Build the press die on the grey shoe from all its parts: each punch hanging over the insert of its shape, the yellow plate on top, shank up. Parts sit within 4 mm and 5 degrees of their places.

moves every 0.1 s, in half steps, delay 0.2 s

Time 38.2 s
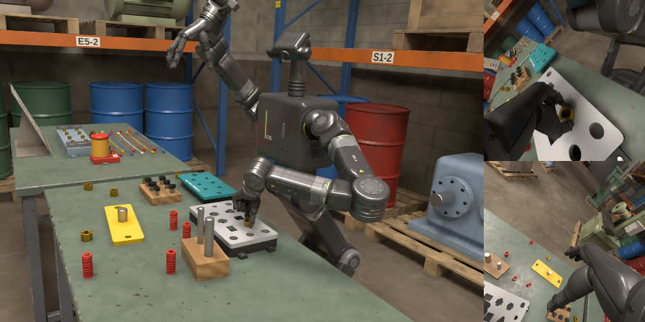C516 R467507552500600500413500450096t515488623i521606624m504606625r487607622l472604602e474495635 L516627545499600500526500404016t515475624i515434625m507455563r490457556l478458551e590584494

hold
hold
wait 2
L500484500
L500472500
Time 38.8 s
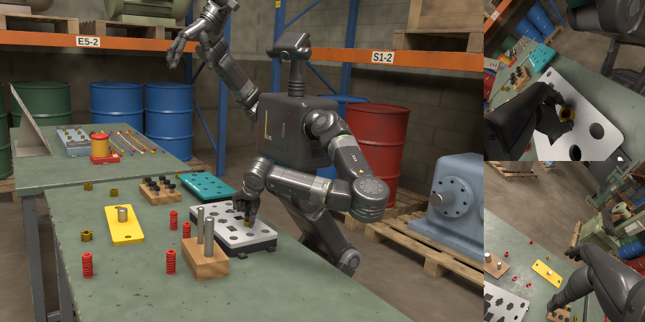C516 R467507552500600500413500450096t515488623i521606624m504606625r487607622l472604602e474495635 L516627545500600500526500404016t515475624i515434625m507455563r490457556l478458551e590584494

L499476503
hold
hold
hold
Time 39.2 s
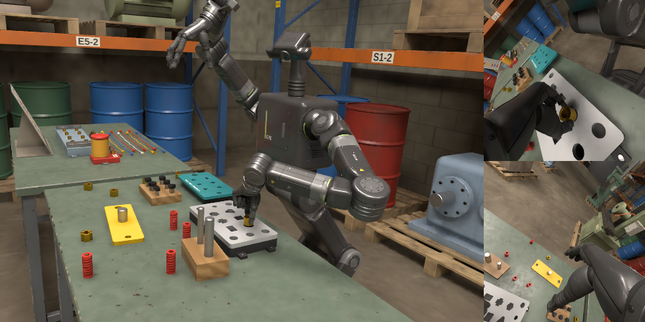C516 R467507552500600500413500450096t515488623i521606624m504606625r487607622l472604602e474495635 L516624544499600500526500404016t515475624i515434625m507455563r490457556l478458551e590583493

hold
L502502504
L502504504
L501504502
L499502503
L499502503
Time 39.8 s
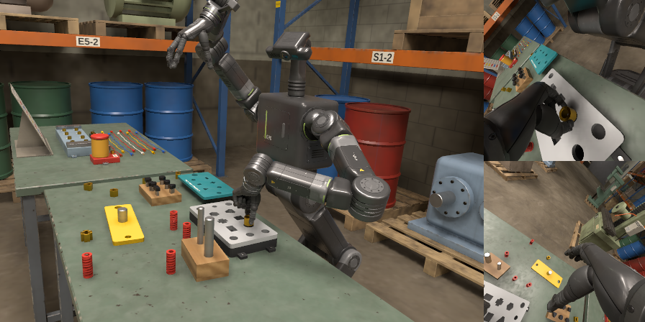C516 R467507552500600500413500450096t515488623i521606624m504606625r487607622l472604602e474495635 L516624545499600500526500404016t515475624i515434625m507455563r490457556l478458551e590583493

hold
L501500502
L501502502
hold
